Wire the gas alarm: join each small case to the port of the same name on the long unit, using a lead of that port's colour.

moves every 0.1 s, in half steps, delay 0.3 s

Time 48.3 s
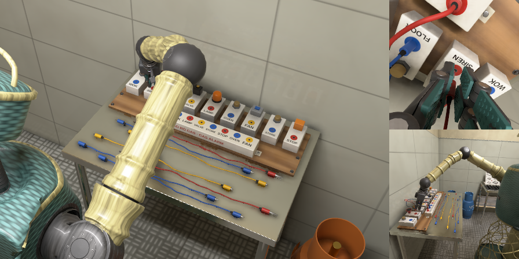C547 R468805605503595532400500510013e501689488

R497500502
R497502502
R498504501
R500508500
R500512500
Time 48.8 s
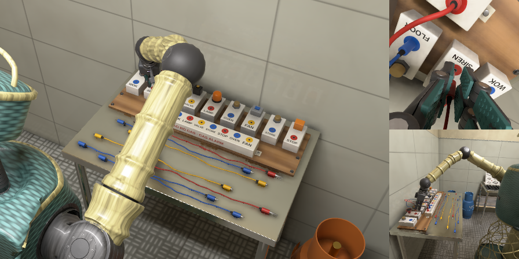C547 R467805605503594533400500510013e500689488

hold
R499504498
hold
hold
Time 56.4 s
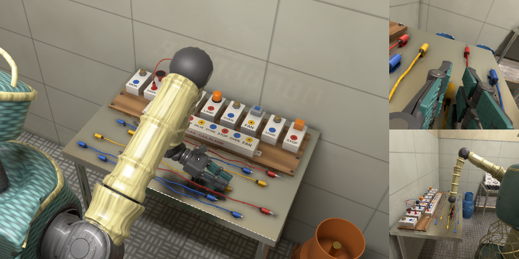C547 R538826496586533460458500409019e506692487

hold
hold
hold
hold
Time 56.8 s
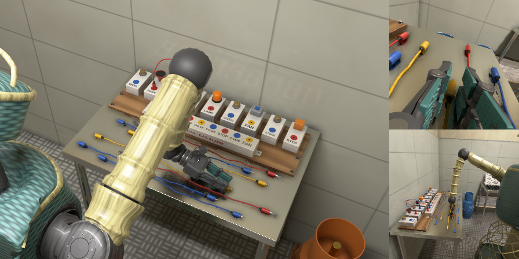C547 R538827496586532460458500409019e506692487

hold
R500500500500500500481
hold
hold
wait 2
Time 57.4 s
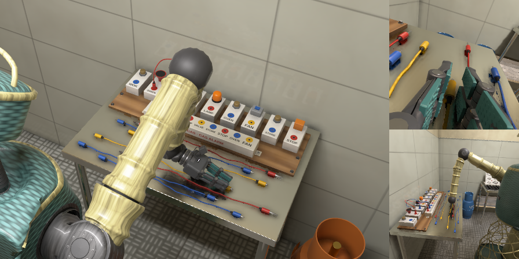C547 R538827496586532460458500409014e506692487

R496490501
R491476504
R480452510508504505500
R471430519517512511500e512430452
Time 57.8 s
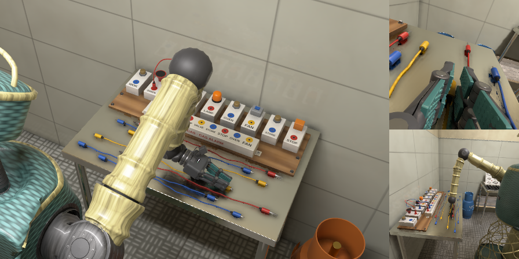C547 R538826496586532460458500409012e505692487

R465424527531520518500e532420429
R462434534542528525500e548428416
R462450541549534528500e558442412
R462464544551536531500e563458414
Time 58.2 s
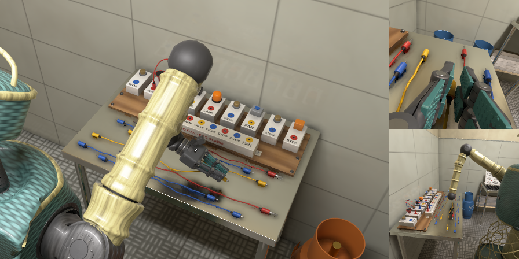C547 R532813500580544459451508413012e507678478

R465480545553536530500e566474419
R465488545554536532500e569486422
R466496546554536532500e569496427
R465500549554536532500e569504429
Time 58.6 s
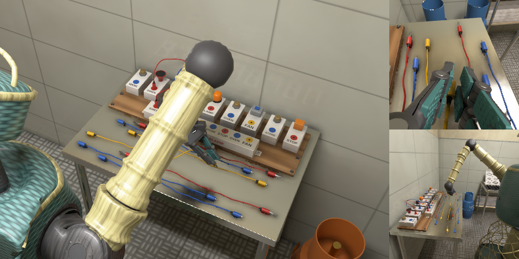C547 R524805509557573463428524435012e520668460

R464504552556534531500e563510433
R467506555557534532500
R470508560554536532500
R475508568554536532500
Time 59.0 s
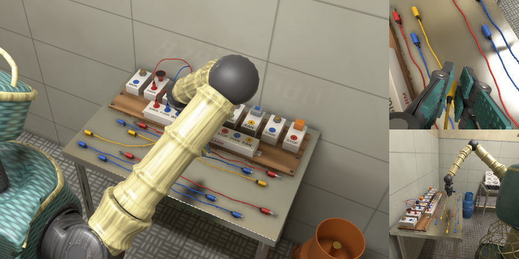C547 R516805519531594485409525466012e533668446

R486512581553534530500e542530473
R501516593550530529500e538538489
R515516597537522521500e523542514
R527514600e511546536
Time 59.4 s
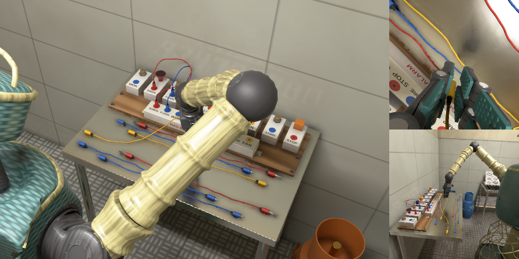C547 R511806534510598517401510499012e542672438

R525512582
R519508555
R514504525
R505502508
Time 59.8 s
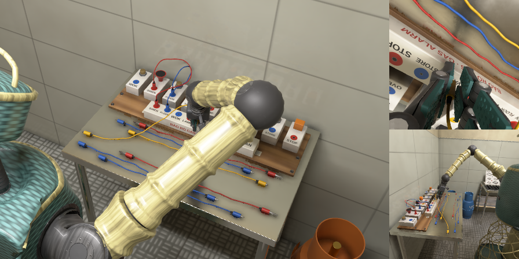C547 R515809554503595531400500509012e545681444

hold
hold
hold
hold
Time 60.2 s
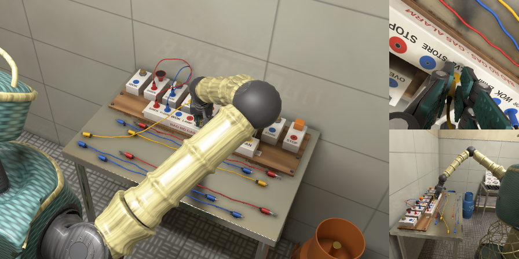C547 R517810557503595532400500509012e545683446

R500502500501500502500
R501504502
R501510502
R499512503
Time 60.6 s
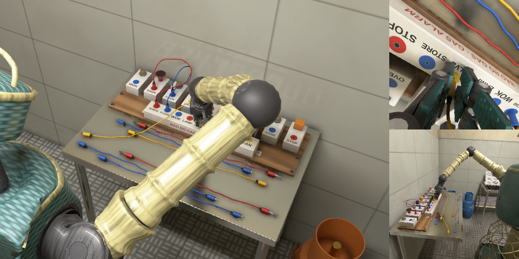C547 R517810557503595532400500509012e545683446

R498510501
hold
hold
hold
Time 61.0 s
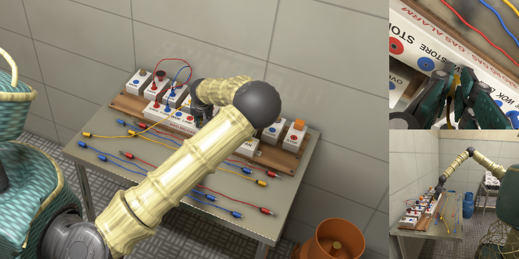C547 R517812557502594533400499509012e545684447

R502514499
R501524497
R502526496e504514509
R502526496
hold
